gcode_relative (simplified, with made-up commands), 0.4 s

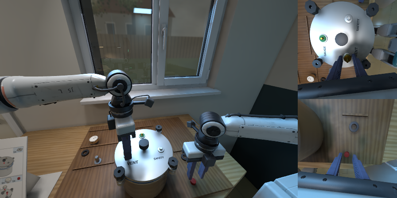R 392 -218 61, 0 0 -100, 0 -100 0, 38. L 425 52 187, 0 1 -100, -96 -28 0, 35. Base. Camera 162 -8 513, 91 -7 -41, -8 -100 0

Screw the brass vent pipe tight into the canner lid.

T2 G91 G1 X-0.2 Y0.0 Z0.1 A-0.3 B0.0 C43.9 S34.7
